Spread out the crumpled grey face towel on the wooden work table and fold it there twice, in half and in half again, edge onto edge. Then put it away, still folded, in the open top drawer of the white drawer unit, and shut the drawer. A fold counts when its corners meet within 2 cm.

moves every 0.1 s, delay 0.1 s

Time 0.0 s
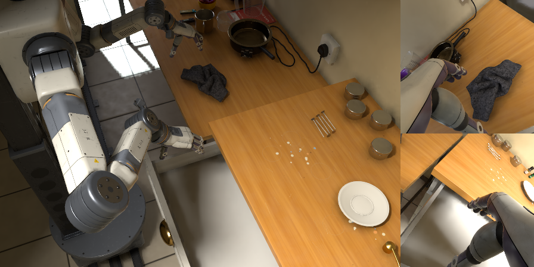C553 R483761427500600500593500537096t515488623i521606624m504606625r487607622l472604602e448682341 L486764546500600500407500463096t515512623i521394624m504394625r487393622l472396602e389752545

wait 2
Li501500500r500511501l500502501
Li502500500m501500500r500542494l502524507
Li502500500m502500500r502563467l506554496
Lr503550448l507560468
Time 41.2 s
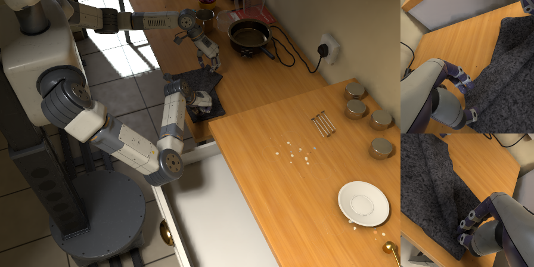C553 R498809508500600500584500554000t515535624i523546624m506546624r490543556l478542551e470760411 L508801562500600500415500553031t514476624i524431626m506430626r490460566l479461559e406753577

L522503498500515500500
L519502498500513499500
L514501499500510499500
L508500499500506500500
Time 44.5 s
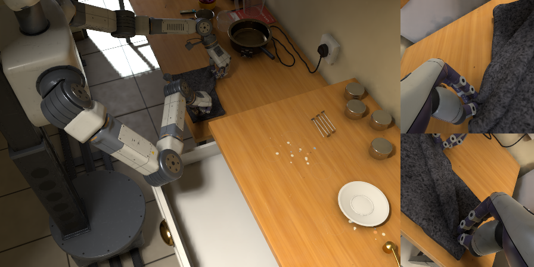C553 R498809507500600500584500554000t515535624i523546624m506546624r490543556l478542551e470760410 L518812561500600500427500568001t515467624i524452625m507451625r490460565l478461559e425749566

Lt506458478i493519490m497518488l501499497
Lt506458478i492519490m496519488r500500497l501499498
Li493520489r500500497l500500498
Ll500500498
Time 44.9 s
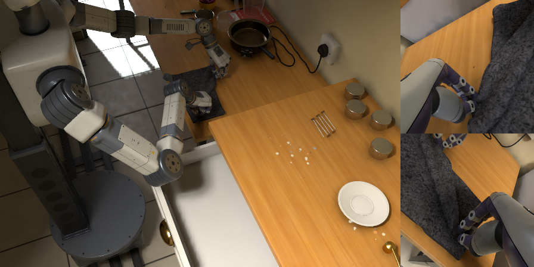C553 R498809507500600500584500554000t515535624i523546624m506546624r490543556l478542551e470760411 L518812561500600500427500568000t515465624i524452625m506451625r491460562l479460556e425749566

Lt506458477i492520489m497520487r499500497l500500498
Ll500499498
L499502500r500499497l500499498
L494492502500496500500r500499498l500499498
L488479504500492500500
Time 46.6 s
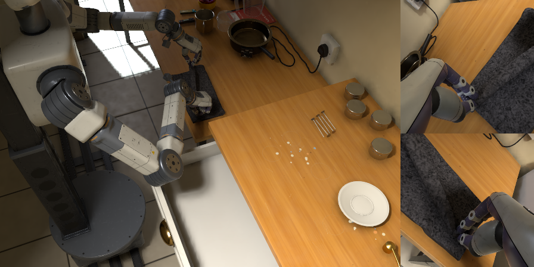C553 R498809508500600500584500554000t515535624i523546624m506546624r490543556l478542551e470760410 L490798565501600500400501508000t514464624i524453625m506452625r490457556l478458551e385757582

R499501499 L476517500500483500500
R498501499 L477520500500486500500
R498500499 L480522499500490501500
R498500499 L484520499500492501500
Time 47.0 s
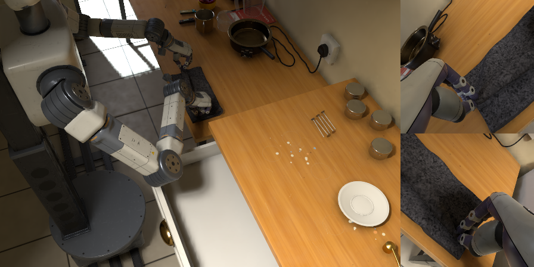C553 R497810507500600500584500554000t515535624i523546624m506546624r490543556l478542551e470760410 L479805565501600500401501483000t514464624i524453625m506452625r490457556l478458551e373762578

L491513499
hold
hold
hold
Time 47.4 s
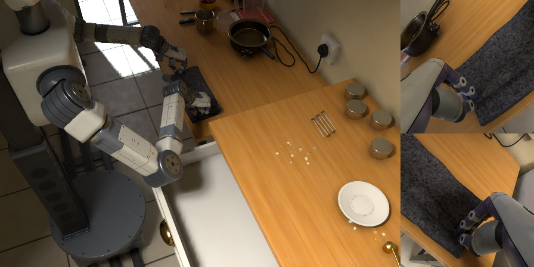C553 R497810507500600500584500554000t515535624i523546624m506546624r490543556l478542551e470760410 L476809564500600500402500478000t514464624i524453624m506452625r490457556l478458551e371763577

R499500500 L498497500
L495495499
R498500500 L493498499
R498500500 L493504499
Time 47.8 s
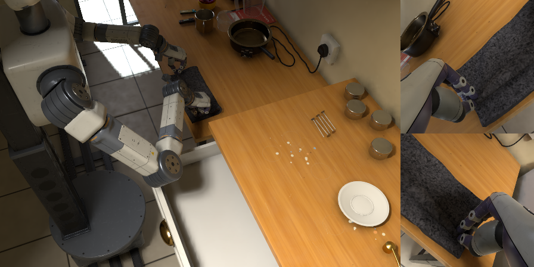C553 R497810507500600500584500554000t515535624i523546624m506546624r490543556l478542551e470760410 L475808564500600500402500478000t514464624i524453624m506452625r490457556l478458551e370763577

R498500501 L495505500
hold
hold
hold
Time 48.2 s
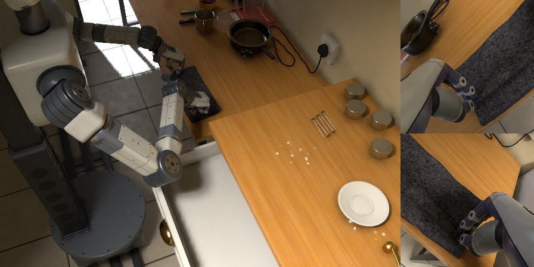C553 R496810507500600500584500554000t515535624i523546624m506546624r490543556l478542551e470761410 L473809564500600500402500478000t514464624i524453624m506452625r490457556l478458551e368763577

R500496499 L500494500
R500492499 L500488500
R500489500 L500484500
R499490500 L499485500
R499493500 L497490500
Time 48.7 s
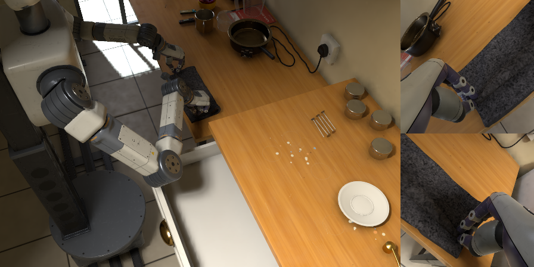C553 R496807507500600500584500554000t515535624i523546624m506546624r490543556l478542551e470760410 L473806564500600500402500478000t514464624i524453624m506452625r490457556l478458551e369762578

R498498500 L494497499
R499504500 L494506498
R499508500e500500500 L496512499
R500510500 L498515499
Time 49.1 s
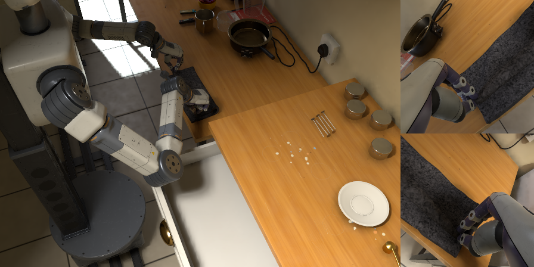C553 R495806507500600500584500554000t515535624i523546624m506546624r490543556l478542551e470760410 L472805563500600500402500478000t514464624i524453624m506452625r490457556l478458551e367762578

R500510500 L499515500
L499510500
hold
L500501500
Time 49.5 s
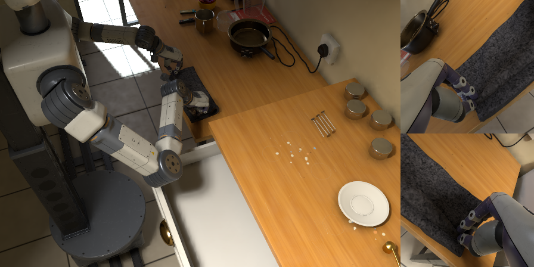C553 R495809507500600500584500554000t515535624i523546624m506546624r490543556l478542551e470760410 L471809563500600500402500478000t514464624i524453624m506452625r490457556l478458551e366763577

hold
R500501499
hold
hold
hold
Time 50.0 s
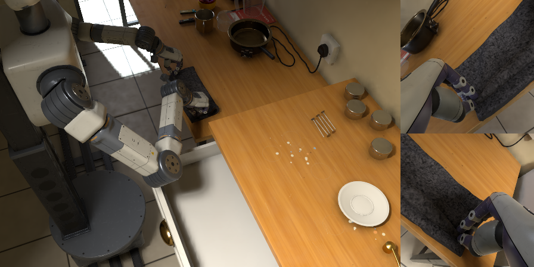C553 R495810507500600500584500554000t515535624i523546624m506546624r490543556l478542551e470760410 L471809563500600500402500478000t514464624i524453624m506452625r490457556l478458551e366763577

hold
R500501499t505537482i495485492m498486491r500499501l500500501 Lt506463481i494515492m498517489
Rt502518493i499500499m500501498r500498503l500500503 Lt503482492i498500498m499501496r500500503l500500502
Rt501495499i502518501m500518500r500499505l500499505 Lt502506500i501483501m500483500r500503505l501502503
Rt500486501i502523501m500522501r500499505l501498504 Lt501515501i500478501m500479500r500502505l501503507
Rt500482501i500522500m500524501l500499503 Lt501519502i500478500m501479501
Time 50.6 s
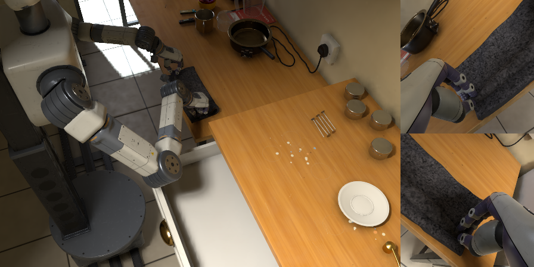C553 R495810507500600500584500554006t516535623i524556625m506556624r490542560l478541554e470761409 L471809563500600500402500478006t515464623i524443625m506442624r490459560l478460554e366763577

Rt500489501i499512500m500512501r500500502 Lt500512501i499488500m500490501r500500502
Rt500497500i499504500m500504501r500500502l500500502 Lt500503500i500496500m500497500r500500502l500500502
Rr500500502 Li500501500m500501500r500500502
Ri500499500m500499500r500500502 Li500501500r500500502
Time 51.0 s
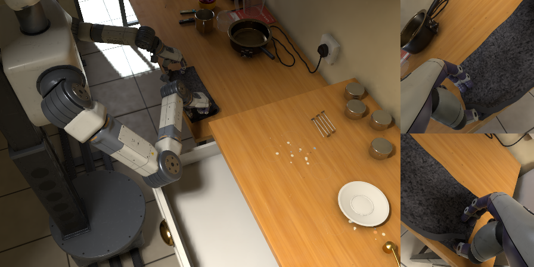C553 R495810507500600500584500554036t515521624i524573625m506573626r490541563l478540558e470761409 L471809563500600500402500478036t515479625i524427625m506427625r490459564l479461559e366763577

Rr500500502l501500501 Lr500500502
hold
Rr500499501 Lr500500501
Rr500499501l500499501
hold
R500490499 L500491499
R498474497 L501475497
R498463493 L504466493500503500500
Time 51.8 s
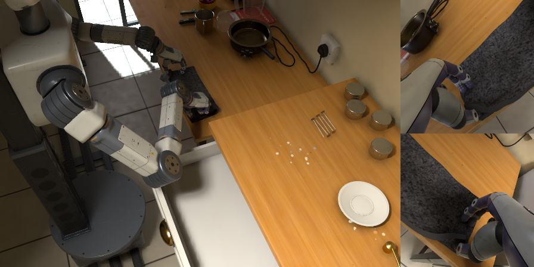C553 R495809507500600500584500554036t515521624i524572625m506572625r490540566l478539559e470760409 L471809563500600500402500478036t515479625i524428625m506428625r490459566l479461559e366763577

R496465487500499500500 L509471486500508500500
R497472483e509489484 L513482482500513500500
R497479482500498500500 L516489480500517500500
R498483482500497501500 L517493479500520500500
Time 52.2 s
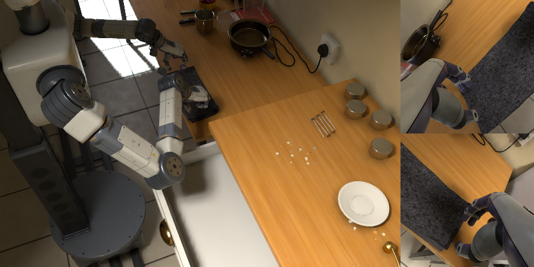C553 R494796503500600500584500555036t515521624i524572625m506572625r490540566l478539559e472757405 L474798559500600500401500487036t515479625i524428625m506428625r490459566l479461559e371761580

R498484481500497501500 L519494478500521500500
R497483479500497500500 L520495476500521500500
R497483478499497500500 L521495475499521500500
R497483478499497500500 L521496474499521500500
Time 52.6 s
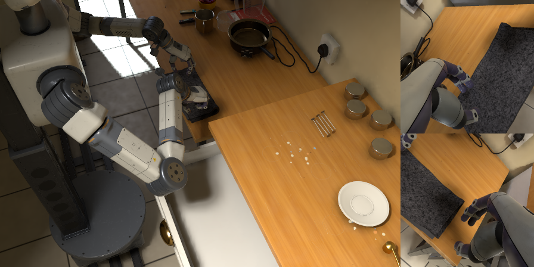C553 R493789494500600501581500558036t515521624i524572625m506572625r490540566l478539559e474753396 L482795550500600501401500516036t515479625i524428625m506428625r490459566l479461559e383759581

R497485479500497500500 L521496474499520500500
R497486480500497500500 L520498474500520500500
R496487481500497501500 L519499474500521500500
R496488483 L518501473501521500500
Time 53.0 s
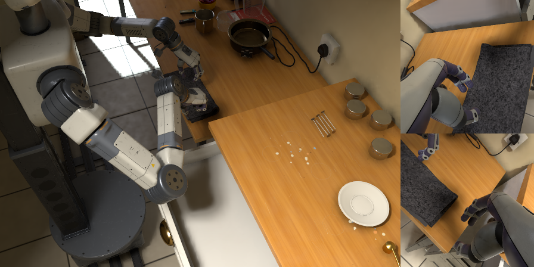C553 R492784487500600500579500561036t515521624i524572625m506572625r490540566l478539559e474750389 L489794541500600500408500539036t515479625i524428625m506428625r490459566l479461559e391758579

R496489484500498500500 L518502471501520501500
R496491484500498500500 L517504468501520501500
R496492484500498500500 L516506467502521502500
R496494486500498500500 L515507467502521502500
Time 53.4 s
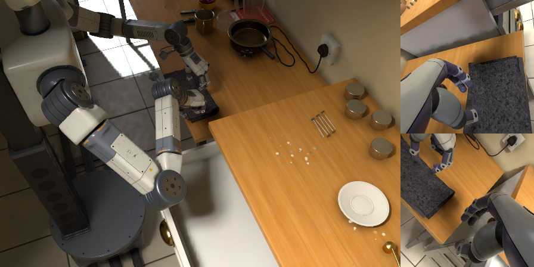C553 R490779480500600500577500563036t515521624i524572625m506572625r490540566l478539559e473745381 L496795529499600502424498565036t515479625i524428625m506428625r490459566l479461559e406757574

R495494488500498500500 L515508468502520502500
R496496489 L514508469502519502500
R496496490500498500500 L513508471502519501500
R497497490 L512506474502517501500
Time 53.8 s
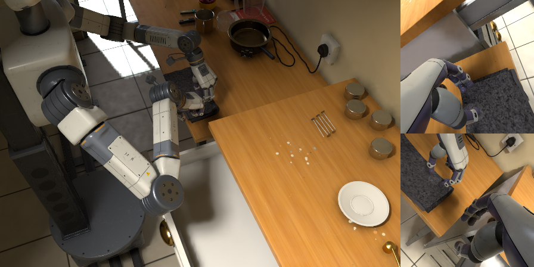C553 R489777476500600500576500565036t515521624i524572625m506572625r490540566l478539559e472743377 L501798518497600505441494581036t515479625i524428625m506428625r490459566l479461559e416755567

R496497492 L510506478502514501500
R497498494 L507504484501510501500
L503502492
hold
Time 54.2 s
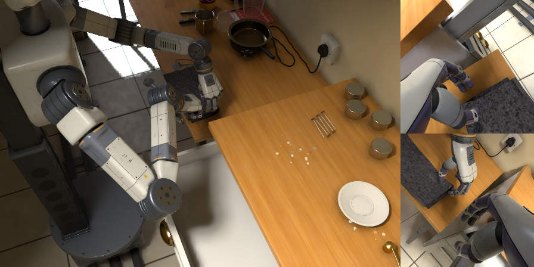C553 R487776473500600500575500566036t515521624i524572625m506572625r490540566l478539559e471741374 L505800509497600508458492591036t515479625i524428625m506428625r490459566l479461559e425753560

hold
hold
hold
hold
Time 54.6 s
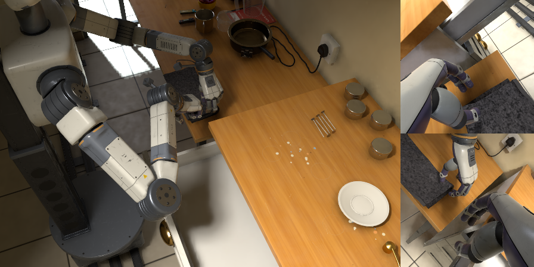C553 R487776473500600500575500566036t515521624i524572625m506572625r490540566l478539559e471741373 L505800509497600508459492591036t515479625i524428625m506428625r490459566l479461559e425753560

hold
R501499501
hold
hold
hold
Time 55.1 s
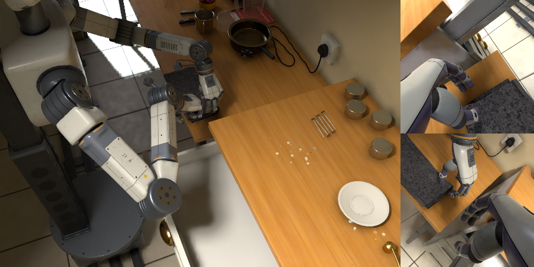C553 R488776473500600500575500566036t515521624i524572625m506572625r490540566l478539559e471741374 L505800509497600508459492591036t515479625i524428625m506428625r490459566l479461559e425753560

L497509498
L493518497
L491525497
L493525498
L496522498
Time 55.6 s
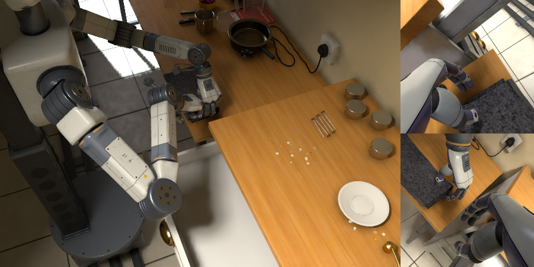C553 R488776473500600500575500566036t515521624i524572625m506572625r490540566l478539559e471741374 L503807508497600508459492591036t515479625i524428625m506428625r490459566l479461559e423756559

L498517498
L499509500
L500504501
hold
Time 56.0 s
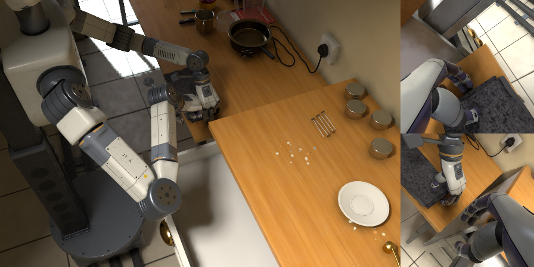C553 R488776473500600500575500566036t515521624i524572625m506572625r490540566l478539559e471741374 L502812507497600508459492591036t515479625i524428625m506428625r490459566l479461559e422757557

R500500500
hold
Lt500495500i500505500m500505500
L500503500
Lt500494500i500505500m500505500
L500503500t500494500i500505500m500505500
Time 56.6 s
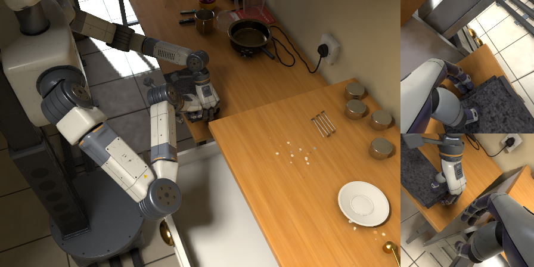C553 R487776473500600500575500566036t515521624i524572625m506572625r490540566l478539559e471741374 L502812508497600508459492591030t515477625i524432625m506432625r490459566l479461559e422757557

Lt500494500i500505500m500505500
Lt500499499i500505500m500505500
Li500505500m500505500
Li500505500m500505500
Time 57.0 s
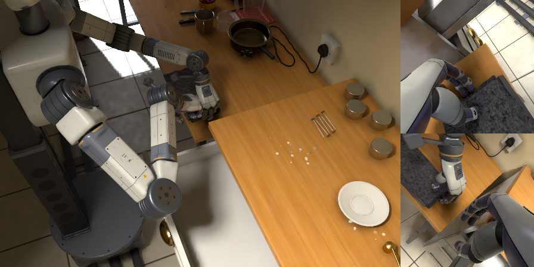C553 R487776473500600500575500566036t515521624i524572625m506572625r490540566l478539559e471741374 L502812508497600508459491591024t515476625i524437625m506437625r490459566l479461559e422757557

Li500505500m500505500
Li500506500m500505500
Li500506500m500506500
Li500506500m500506500
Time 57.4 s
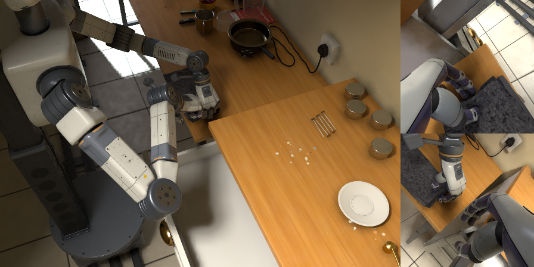C553 R487776473500600500575500566036t515521624i524572625m506572625r490540566l478539559e471741374 L502813507497600508459492591019t515477624i524443626m506443626r490459566l479461559e422757557

Li500506499m500506499
Li500506498m500506499
Lt501489498i499505498m499504497
Lt503473493i496510496m499510494r500500498l500499498
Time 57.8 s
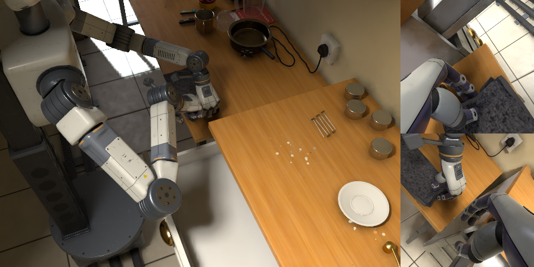C553 R487776473500600500575500566036t515521624i524572625m506572625r490540566l478539559e471741374 L502813507497600508459492591011t515477624i524452625m506451625r490459566l479461559e422757557

Lt505460484i494515492m498515490r500500497l501500497
Lt505460481i495517491m497516490l501499497
Lt505461481i495517491r500500497l501499498
Lt505461481i494517491m497516490r500500497l500500498
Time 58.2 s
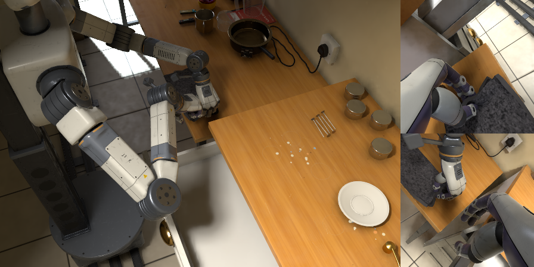C553 R487776473500600500575500566036t515521624i524572625m506572625r490540566l478539559e471741374 L502813508497600508459492591000t515470623i523455624m506455623r490459563l479460556e422757557

L499498502t505460481i494517490m497517490l500500498
L496486509r500500497l500500498
L493472517t505459480l500499498
L490461524t505459480r500499497l500499498
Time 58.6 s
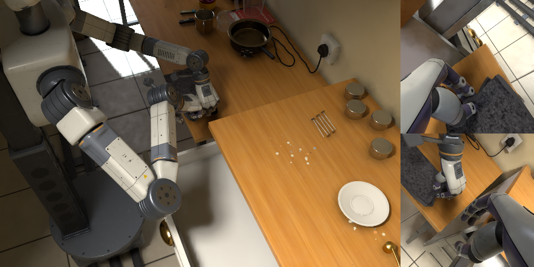C553 R488776473500600500575500566036t515521624i524572625m506572625r490540566l478539559e471741374 L502810509497600508459492591000t515469624i523455624m506456624r490460559l479460554e421756561

L487459530499500499500l500499498
L484462536497500499500
L482469542495501498500r499499499l500499499e475489535
L480479547493501498500
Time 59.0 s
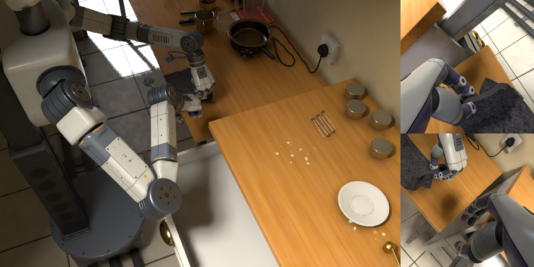C553 R487776473500600500575500566036t515521624i524572625m506572625r490540566l478539559e471741374 L497796519498600506459494591000t516469624i523454624m506455624r491459557l478459552e416754569

L478489550492500498500i493518490r499499499
L477502550491500497500r500499499
L479513549490500496500
L481522546490500496500t505459480
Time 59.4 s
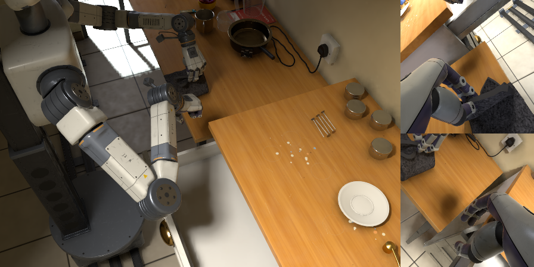C553 R487776473500600500575500566036t515521624i524572625m506572625r490540566l478539559e471741374 L489791537502600496460504591000t516468624i523454624m506455624r490458556l478458551e403751581

L483526540491500497500
L486527531493500497500m497517488
L490526523495500498500t505459479
L493524517497500499500
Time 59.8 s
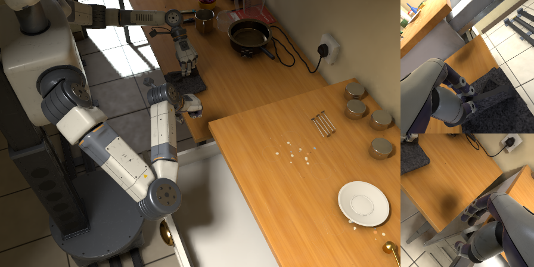C553 R488776473500600500575500566036t515521624i524572625m506572625r490540566l478539559e471741374 L483800552507599484460517590000t516468624i524454624m506455624r490457556l478458551e392753584

L495518512498500499500
L497511506
hold
hold
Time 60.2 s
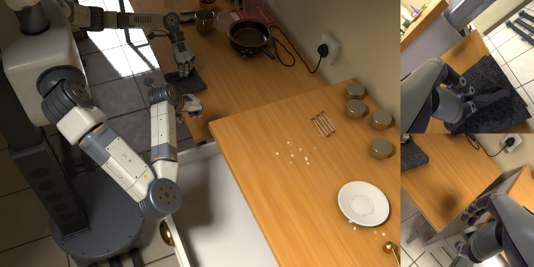C553 R488776473500600500575500566036t515521624i524572625m506572625r490540566l478539559e471741374 L481807557509598481460521589000t516467624i524454624m506455624r490457556l478458551e390755583

hold
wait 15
Lt504466484i495513493m498511491r500500501l500501501
Lt501487495i500493501m500493498r500500503l500500503
Lt500508500i501477502m500475502r500502508l501502507
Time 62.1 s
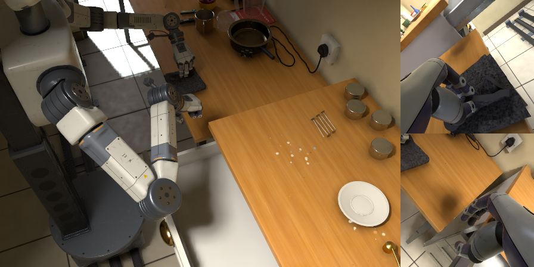C553 R488776473500600500575500566036t515521624i524572625m506572625r490540566l478539559e471741374 L481807557509598481460521589000t516467624i524453625m506455624r490457556l478458551e390755583

Lt499515501i500476501m500473501r500502505l501501504
Lt499520502i499478499m500477501r500501503l500501502
Lt499510501i499490499m500491500r500500502l500500502
Lt500502500i500497499m500499500
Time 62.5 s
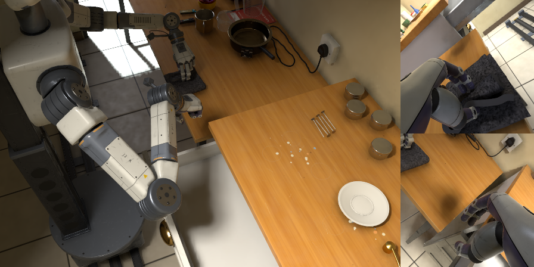C553 R488776473500600500575500566036t515521624i524572625m506572625r490540566l478539559e471741374 L481807557509598481460521589041t515481624i524426626m506424625r490459563l478460557e390755583

Li500501500r500500502
L500500501r500500502
Ll500501501
L499499502
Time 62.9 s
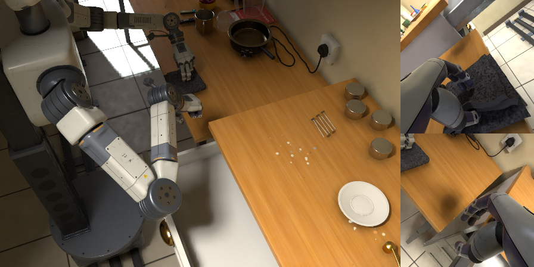C553 R488776473500600500575500566036t515521624i524572625m506572625r490540566l478539559e471741374 L481807557509598481460521589041t515481624i524425625m506425625r490459565l478460559e390755583

L499498503
L498498504l501500500
L498499504
L498499505
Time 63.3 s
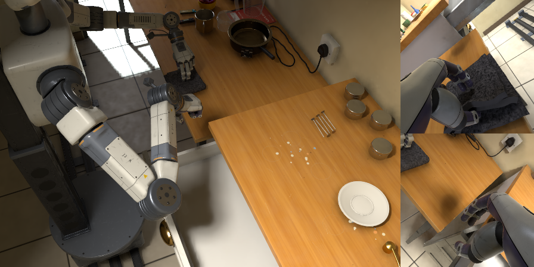C553 R488776473500600500575500566036t515521624i524572625m506572625r490540566l478539559e471741374 L480806558509598481460521589041t515481624i524425625m506425625r490459566l479461559e390755584

L498499506
L496498510
L493497515
L490494520500499501500
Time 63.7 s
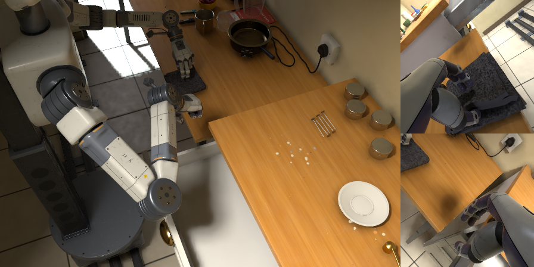C553 R488776473500600500575500566036t515521624i524572625m506572625r490540566l478539559e471741374 L479806560509598481460521589041t515481624i524425625m506425625r490459566l479461559e389754584

L487490524501497501500
L486484524504494502500
L486480521507491503500
L486478518508490504500
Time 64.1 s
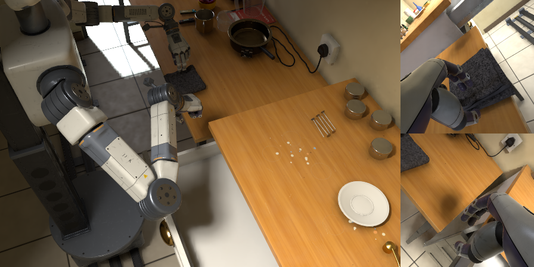C553 R488776473500600500575500566036t515521624i524572625m506572625r490540566l478539559e471741374 L474802570508598485455517588041t515481624i524425625m506425625r490459566l479461559e382750589

L487478516507490504500
L491483512505492503500
L495491506
hold
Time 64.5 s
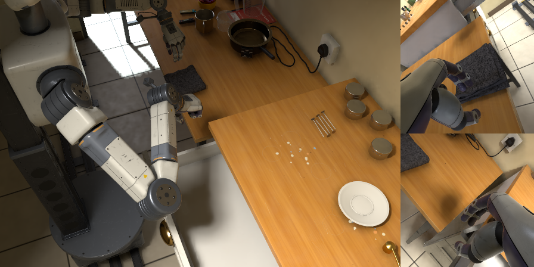C553 R487776473500600500575500566036t515521624i524572625m506572625r490540566l478539559e471741374 L470795575505600493445508583041t515481624i524425625m506425625r490459566l479461559e377746593

hold
R501502510500494500500t500498500i500503500m500503500 L496499502500497501500e494494504
R501505521500488500500t500495500i500505500m500505500 L492496504501494501500
R502507531500484500500i500505500 L487493506502492501500
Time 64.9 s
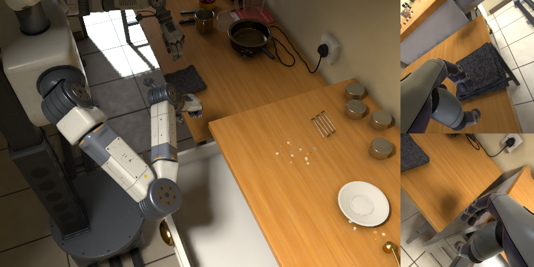C553 R488776473500600500574500567036t515521624i524573625m506573625r490540566l478539559e471741374 L469794576504600494444508582041t515481624i524425625m506425625r490459566l479461559e376745594

R502508534500482500500 L486492507502491501500
R502508536500481500500m500501500e515502526 L485492507501490502500
R502508536500480500500 L485492506501490502500
R503508536500481500500 L485492506501490501500
